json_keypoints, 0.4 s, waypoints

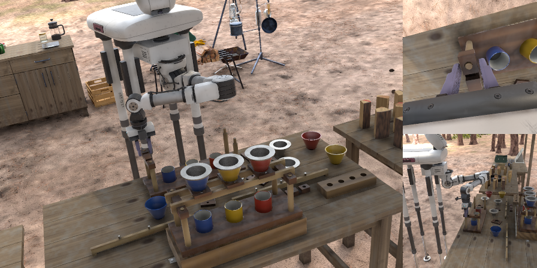R 427 -280 161, 1 0 -100, 21 98 0, 35. Base. Camera 1960 -832 1010, -79 43 -45, 53 84 -12
{"arm": {"points": [425.9, -279.4, 280.9, 420.8, -306.5, 160.9, 432.3, -252.8, 160.9]}, "base": [0.0, 0.0, 0.000]}

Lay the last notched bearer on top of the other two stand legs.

{"arm": {"points": [427.2, -279.7, 283.2, 419.7, -312.0, 163.2, 433.4, -247.5, 163.1]}, "base": [-0.1, -0.1, 0.000]}
